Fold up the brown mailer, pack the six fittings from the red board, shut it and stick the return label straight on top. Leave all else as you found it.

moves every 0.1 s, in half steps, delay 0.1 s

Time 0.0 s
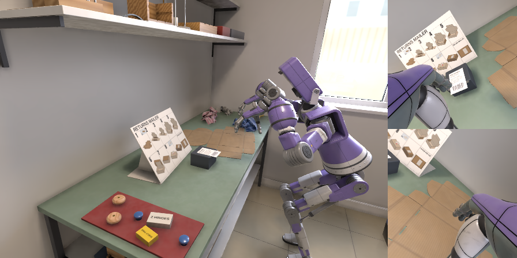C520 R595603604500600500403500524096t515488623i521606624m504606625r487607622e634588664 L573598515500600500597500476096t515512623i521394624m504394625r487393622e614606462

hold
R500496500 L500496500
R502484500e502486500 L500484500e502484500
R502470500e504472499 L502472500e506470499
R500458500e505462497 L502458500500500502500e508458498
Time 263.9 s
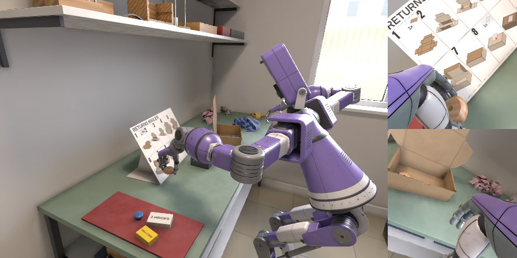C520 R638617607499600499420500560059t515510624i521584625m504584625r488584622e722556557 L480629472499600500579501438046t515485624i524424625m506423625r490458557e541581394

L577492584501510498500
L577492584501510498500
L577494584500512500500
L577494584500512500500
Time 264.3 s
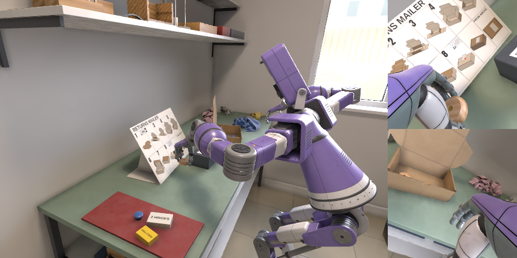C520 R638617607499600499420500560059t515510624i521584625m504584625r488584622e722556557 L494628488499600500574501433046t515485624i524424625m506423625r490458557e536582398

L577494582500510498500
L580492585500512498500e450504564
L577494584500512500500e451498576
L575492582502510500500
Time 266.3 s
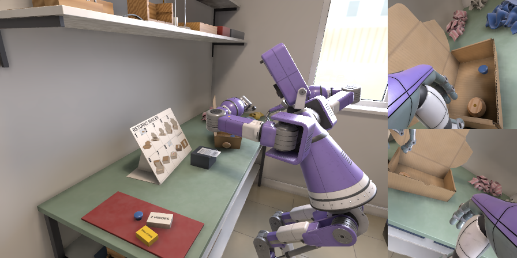C520 R639617607499600499420500560059t515510624i521584625m504584625r488584622e722556557 L565622579500600499544499410034t515477624i523429625m506428625r490459559e527580498

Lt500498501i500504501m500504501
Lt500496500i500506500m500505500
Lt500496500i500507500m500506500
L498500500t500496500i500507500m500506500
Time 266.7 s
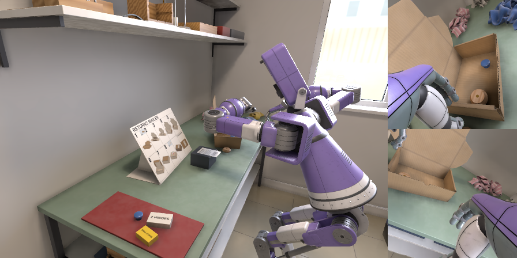C520 R638617607499600499420500560059t515510624i521584625m504584625r488584622e722556557 L563622575500600500545500411025t515474624i524435626m506433626r490460566e525581495

Lt500499500i500504500m500503500
L509500494t500507500i500490499m500492499
L528500487t500513500i500483500m500485500
L530500486t500517500i500479500m500481500
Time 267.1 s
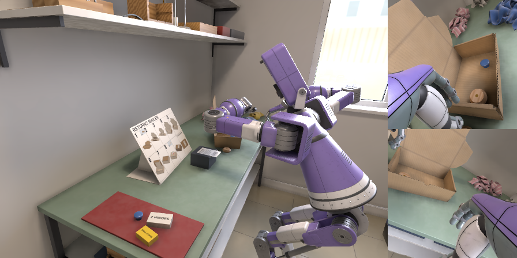C520 R638617607499600499420500560059t515510624i521584625m504584625r488584622e722556557 L566622574500600500545500411035t515479624i524429626m506429625r490460566e526581495

Lt500518500i500481500m500481500
Lt500514500i500486500m500486500
L500500500
hold
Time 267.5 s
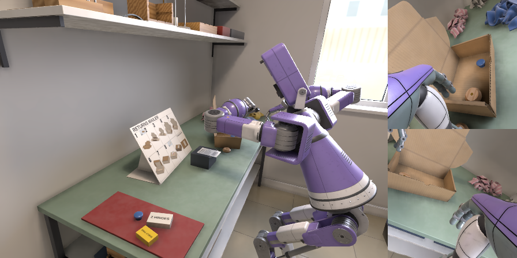C520 R638617607499600499420500560059t515510624i521584625m504584625r488584622e722556557 L568622573500600500545500411072t515497625i524409626m506409626r490460566e526581496

hold
hold
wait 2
L488502495500486500500t500499500i500501500m500501500
L474506488500472500500t500496500i500499500m500502500
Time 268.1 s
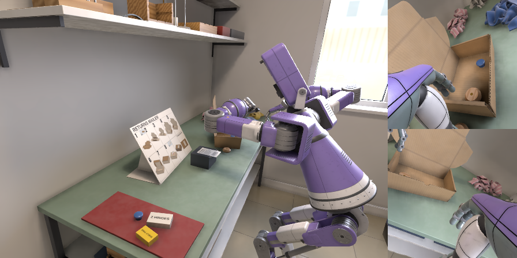C520 R638617607499600499420500560059t515510624i521584625m504584625r488584622e722556557 L567622572500600500548500412074t515498624i524409626m506409626r490460566e526581496

L467510486500468500500t500492501i500501500m500504500r500500497
L468512488500468500500t500499500i500498500m500501500r499500500
L468512488500466500500t500502500i500501500m500499500r500500501
L470518489499468502500e500502500
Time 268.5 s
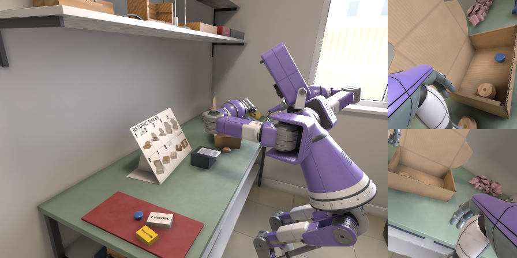C520 R638617607499600499420500560059t515510624i521584625m504584625r488584622e722556557 L560624569501600500568500427070t515494625i524408626m506411626r490460566e525582495

L475542490499474502500e500514500
L482566494500482500500e500532498
L491584496500490500500e502542500
L498588499
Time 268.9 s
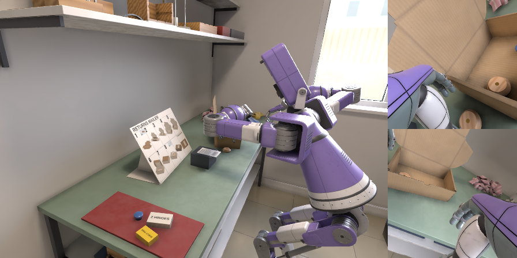C520 R638617607499600499420500560059t515510624i521584625m504584625r488584622e722556557 L556634568500600500578500437071t515496625i524409626m506410626r490460566e525585495

L500578500
L500562500
L500534500
hold
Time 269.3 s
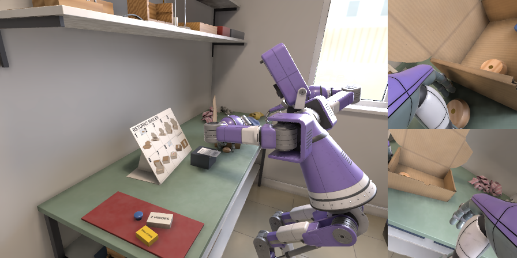C520 R638617607499600499420500560059t515510624i521584625m504584625r488584622e722556557 L556650568500600500578500437072t515496625i524409626m506410626r490460566e526595494

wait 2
Lt500496500i500502500m500505500
hold
Li500502500m500505500
Lt500497500i500503500m500505500
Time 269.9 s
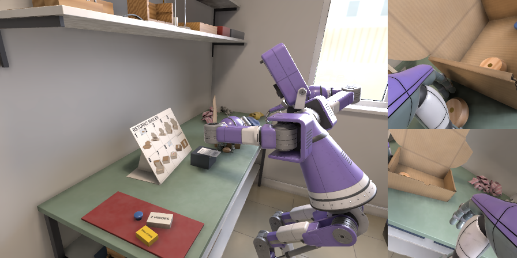C520 R638617607499600499420500560059t515510624i521584625m504584625r488584622e722556557 L556650568500600500578500437065t515493625i524411626m506414626r490460566e526595494

Lt500497500m500505500
Lt500497500m500505500
Lt500497500i500503500m500505500
Lt500496500m500505500
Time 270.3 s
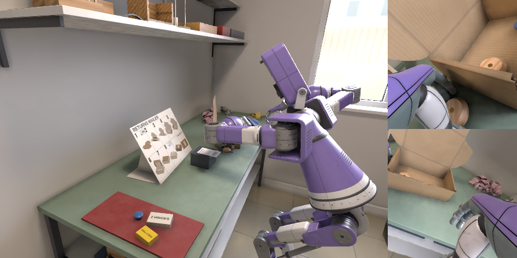C520 R638617607499600499420500560059t515510624i521584625m504584625r488584622e722556557 L556650568500600500578500437058t515490625i524414626m506420626r490460566e526595494

Li500503500m500505500
Lt500496500i500503500m500506500
Lt500501500i500504500m500501500
Li500504500
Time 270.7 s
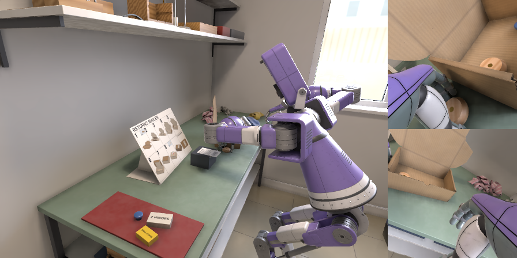C520 R638617607499600499420500560059t515510624i521584625m504584625r488584622e722556557 L556650568500600500578500437051t515488625i524417626m506425626r490460566e526595494

Li500504499
Li500505500
Li500505500
Li500505500
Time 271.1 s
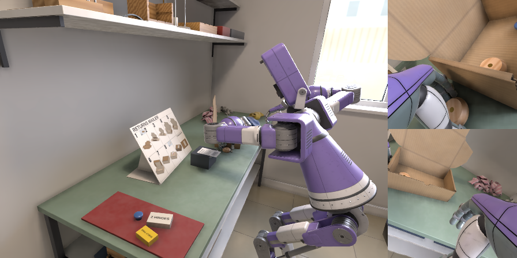C520 R638617607499600499420500560059t515510624i521584625m504584625r488584622e722556557 L556650568500600500578500437050t515489625i524423626m506424626r490460566e526595494

Li500506500
Li500506500
Lt500495499i500501499m500502499r500500499
Lt501490499i499502499m500504499r500500497
